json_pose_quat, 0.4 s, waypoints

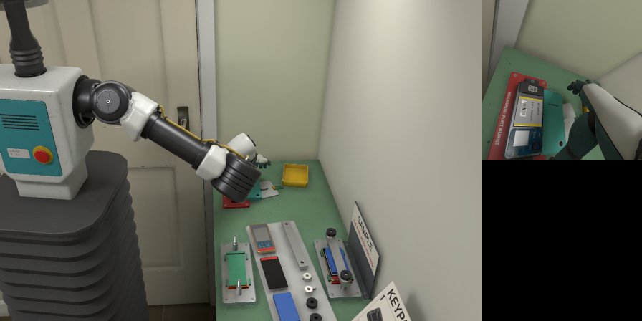R 356 -482 57, 1 -1 -100, 96 -28 1, 96, tips 15 -32 111, 21 125 111, 4 126 112, -12 127 108, -30 121 88. Base. Camera -948 -572 986, 83 8 -55, 10 -100 1
{"arm": {"position": [0.356, -0.482, 0.057], "rotation": [0.006, 0.801, 0.598, -0.001], "gripper": 0.096, "thumb": [0.015, -0.032, 0.111], "index": [0.021, 0.125, 0.111], "middle": [0.004, 0.126, 0.112], "ring": [-0.012, 0.127, 0.108], "little": [-0.030, 0.121, 0.088]}, "base": [0.000, 0.000, 0.000]}

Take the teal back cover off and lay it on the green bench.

{"arm": {"position": [0.367, -0.484, 0.055], "rotation": [0.001, 0.698, 0.716, -0.001], "thumb": [0.015, -0.033, 0.111], "ring": [-0.013, 0.127, 0.109]}}
